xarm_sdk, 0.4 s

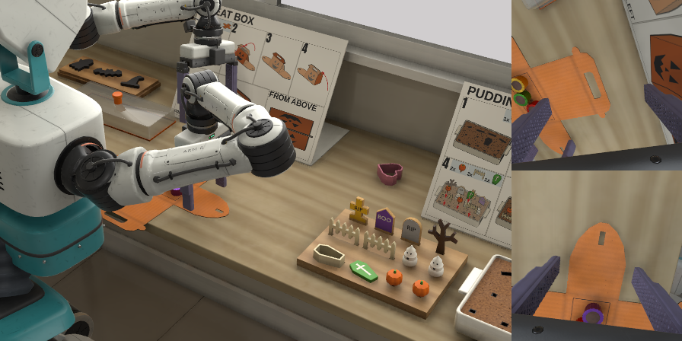R 331 -214 34, 0 0 -100, -100 -6 0, 99. L 505 -59 97, -22 -17 -96, 97 -14 -20, 128. Base. Camera -741 -1285 1111, 63 54 -56, 65 -76 0
right.set_servo_cartesian([331.3, -213.5, 34.2, 179.9, 0.0, -86.3])
right.set_gripper_position(660)
left.set_servo_cartesian([505.2, -58.5, 97.0, -168.2, 11.2, 84.4])
left.set_gripper_position(850)
base.move(0.0, 0.0, 0.0)

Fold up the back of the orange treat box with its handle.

right.set_servo_cartesian([331.2, -213.5, 34.2, 179.9, -0.1, -86.3])
left.set_servo_cartesian([509.6, -64.9, 94.4, -167.7, 11.5, 88.1])
